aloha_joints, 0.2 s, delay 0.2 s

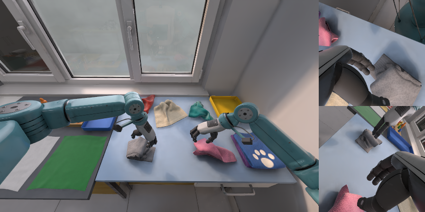R joints 40 43 -30 105 78 -79 -43, 464 -197 818, 0 0 -100, 21 98 0, 40, tips 15 19 124, 21 74 125, 4 75 126. L joints 87 25 -93 95 84 -73 -39, 465 86 811, 14 41 -90, 28 86 43, 64, tips 15 -7 124, 21 -86 125, 4 -86 125. Torso joints 242. Base. Head 0 43. Camera 178 0 1302, 73 0 -68, 0 -100 0
[1.522, 0.439, -1.617, 1.653, 1.469, -1.282, -0.681, 0.67, 0.015, -0.007, 0.124, 0.021, -0.086, 0.125, 0.004, -0.086, 0.125, 0.692, 0.753, -0.532, 1.838, 1.356, -1.377, -0.747, 0.42, 0.015, 0.019, 0.124, 0.021, 0.074, 0.125, 0.004, 0.075, 0.126, 0.242, 0.000, 0.000, 0.000, 0.001, 0.749]

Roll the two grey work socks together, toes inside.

[1.418, 0.598, -1.490, 1.638, 1.640, -1.156, -0.904, 0.67, 0.015, -0.007, 0.124, 0.021, -0.086, 0.125, 0.004, -0.087, 0.125, 0.692, 0.753, -0.533, 1.839, 1.356, -1.378, -0.746, 0.41, 0.015, 0.020, 0.124, 0.021, 0.074, 0.125, 0.004, 0.074, 0.126, 0.242, 0.000, 0.000, 0.000, 0.001, 0.749]
